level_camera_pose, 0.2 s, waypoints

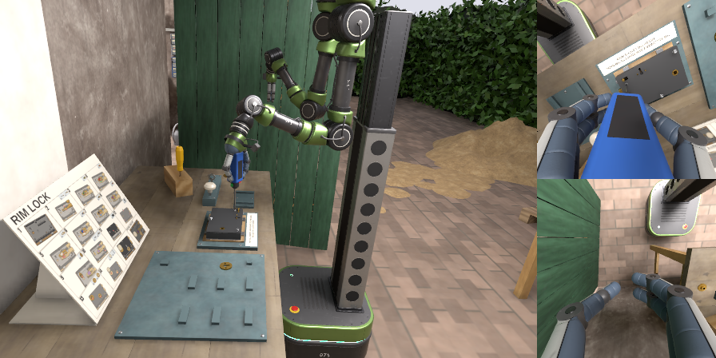R 27 314 1977, 0 100 0, 7 0 -100, 16, tips 0 -17 146, 12 16 147, -12 16 146. L -87 447 1137, 0 100 -1, -52 -1 -85, 35, tips 0 26 144, 12 -26 146, -12 -26 146. Base. Camera 616, 2 37 93, 100 -6 0
R507578744500600500507500400016t500500500i500500500m500500500 L478612534500600499448499415035t500500500i500500500m500500500 B500500500

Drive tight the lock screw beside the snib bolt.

R507578744501600500507500400016m500499500 L478614534500600500448500415021t500468486i500527490m500527490
